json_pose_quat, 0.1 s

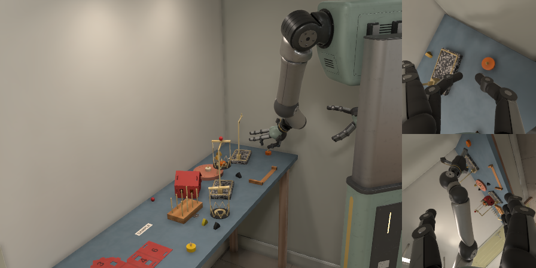R 313 -66 268, 56 76 -34, -61 10 -79, 126, tips 0 -75 145, 23 74 147, 0 74 147, -23 74 147. L 620 131 73, 55 36 -75, -14 -85 -51, 23, tips 0 21 144, 23 -100 131, 0 -20 146, -23 -100 131. Base. Camera -1167 870 871, 91 -20 -35, -23 -97 -5
{"right": {"position": [0.313, -0.066, 0.268], "rotation": [0.575, -0.669, 0.470, -0.016], "gripper": 0.126, "thumb": [0.000, -0.075, 0.145], "index": [0.023, 0.074, 0.147], "middle": [0.000, 0.074, 0.147], "ring": [-0.023, 0.074, 0.147]}, "left": {"position": [0.620, 0.131, 0.073], "rotation": [0.233, -0.926, 0.141, -0.262], "gripper": 0.023, "thumb": [0.000, 0.021, 0.144], "index": [0.023, -0.100, 0.131], "middle": [0.000, -0.020, 0.146], "ring": [-0.023, -0.100, 0.131]}, "base": [0.000, 0.000, 0.000]}

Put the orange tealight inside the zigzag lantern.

{"right": {"position": [0.314, -0.066, 0.268], "rotation": [0.575, -0.670, 0.470, -0.016]}, "left": {"position": [0.624, 0.121, 0.075], "rotation": [0.184, -0.940, 0.084, -0.275], "index": [0.023, -0.104, 0.128], "ring": [-0.023, -0.104, 0.128]}}
